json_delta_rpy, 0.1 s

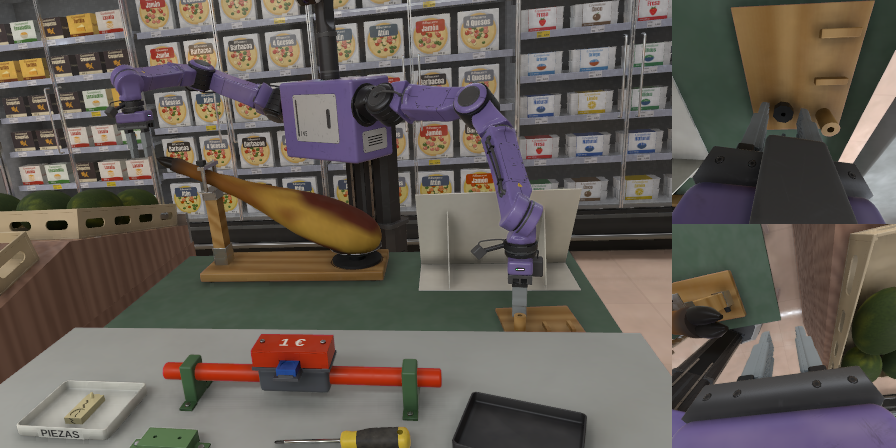R 569 -301 1173, 0 1 -100, 58 -82 0, 33. L 244 742 834, 0 0 -100, 88 47 0, 41. Base. Camera 1244 1258 1383, -65 -70 -29, -71 70 -9

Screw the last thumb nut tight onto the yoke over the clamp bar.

{"left": {"position": {"x": 0.1, "y": 0.7, "z": -3.5}}}
